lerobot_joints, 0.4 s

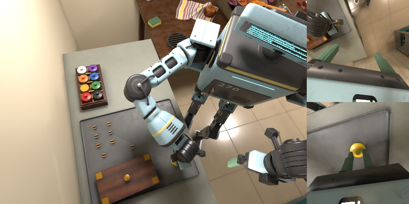R joints 107 36 -108 104 -95 73 -57, 456 -164 38, -1 0 -100, 81 58 -1, 28. L joints 123 10 -76 76 -78 110 -110, 480 20 356, 0 -1 -100, 0 100 -1, 110. Torso joints 474. Base. Camera 657 -293 946, -45 -8 -89, -32 94 8
{"right_j1.pos": 106.7, "right_j2.pos": 36.1, "right_j3.pos": -107.9, "right_j4.pos": 103.9, "right_j5.pos": -94.8, "right_j6.pos": 72.6, "right_j7.pos": -56.9, "right_grip.pos": 25, "left_j1.pos": 123.4, "left_j2.pos": 10.0, "left_j3.pos": -75.6, "left_j4.pos": 76.1, "left_j5.pos": -78.0, "left_j6.pos": 109.7, "left_j7.pos": -109.6, "left_grip.pos": 100, "t1.pos": 473.7, "forward.pos": 0.0, "left.pos": 0.0, "turn_left.pos": 0.0}

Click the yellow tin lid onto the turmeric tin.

{"right_j1.pos": 105.3, "right_j2.pos": 35.6, "right_j3.pos": -108.4, "right_j4.pos": 103.1, "right_j5.pos": -96.2, "right_j6.pos": 71.5, "right_j7.pos": -56.7, "right_grip.pos": 3, "left_j1.pos": 123.4, "left_j2.pos": 10.0, "left_j3.pos": -75.6, "left_j4.pos": 76.1, "left_j5.pos": -78.0, "left_j6.pos": 109.7, "left_j7.pos": -109.6, "left_grip.pos": 100, "t1.pos": 473.7, "forward.pos": 0.0, "left.pos": 0.0, "turn_left.pos": 0.0}
